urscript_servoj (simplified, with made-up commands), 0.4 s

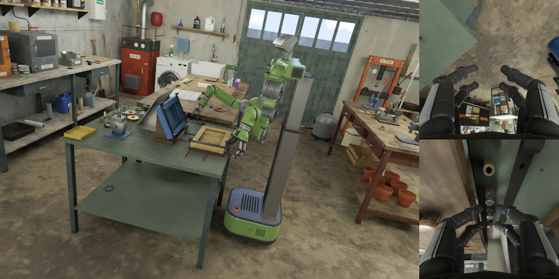R joints 3 7 42 64 148 105 54, 653 -222 77, 43 0 -90, 0 100 0, 21, tips 18 -18 146, 18 18 146, -18 18 146, -18 -18 146. L joints 75 -3 37 103 129 150 9, 241 619 159, 27 33 -90, -76 65 1, 40, tips 19 28 146, 18 -28 146, -18 -28 146, -18 28 146. Torso joints 687. Base. Camera 160 2053 833, 14 -91 -39, -97 -21 14
right: servoj([0.0546, 0.1149, 0.7246, 1.1256, 2.5852, 1.8373, 0.9439])
right: rq_move(213)
right: set_thumb([0.018, -0.018, 0.146])
right: set_index([0.018, 0.018, 0.146])
right: set_middle([-0.018, 0.018, 0.146])
right: set_ring([-0.018, -0.018, 0.146])
left: servoj([1.3058, -0.0445, 0.6427, 1.8005, 2.2509, 2.6231, 0.1642])
left: rq_move(174)
left: set_thumb([0.019, 0.028, 0.146])
left: set_index([0.018, -0.028, 0.146])
left: set_middle([-0.018, -0.028, 0.146])
left: set_ring([-0.018, 0.028, 0.146])
set_torso([0.687])
set_base([0.000, 0.000, 0.0000])

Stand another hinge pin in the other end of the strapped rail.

right: servoj([0.0445, 0.1195, 0.6971, 1.1137, 2.5889, 1.8050, 0.9733])
right: set_thumb([0.019, -0.018, 0.147])
right: set_ring([-0.018, -0.017, 0.146])
left: rq_move(175)
left: set_index([0.018, -0.027, 0.147])
left: set_middle([-0.018, -0.027, 0.147])
